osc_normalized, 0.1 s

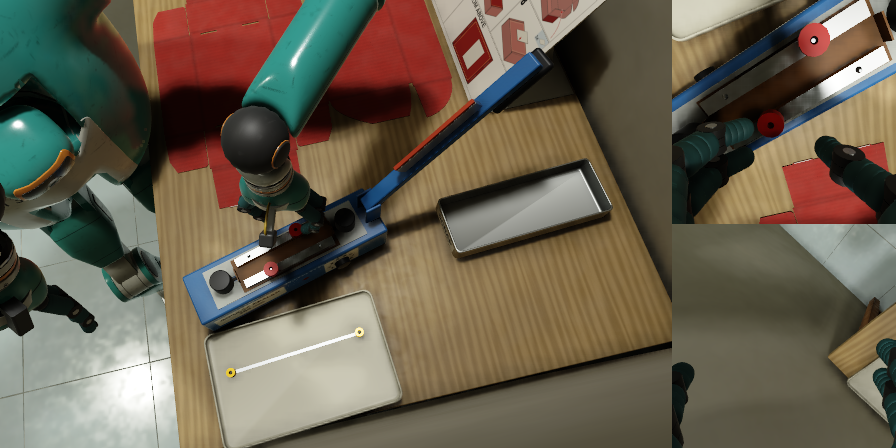R 391 -91 285, 20 -43 -88, -27 84 -48, 126, tips 0 -75 146, 12 74 147, -12 74 147. L 361 244 119, 0 0 -100, -68 -74 -1, 43, tips 0 31 145, 12 -29 147, -12 -29 146. Base. Camera 643 172 829, -30 17 -94, 58 81 -5

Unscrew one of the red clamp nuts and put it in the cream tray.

[0.000, 0.000, 0.000, 0.000, 0.000, 0.000, -1.00, 0.000, 0.000, 0.000, 0.000, 0.000, 0.000, 0.000, 0.000, 0.000, 0.006, -0.037, 0.011, -0.004, -0.008, -0.099, -0.41, 0.000, 0.049, 0.001, 0.000, -0.058, -0.001, 0.000, -0.053, 0.001, 0.000, 0.000, 0.000]
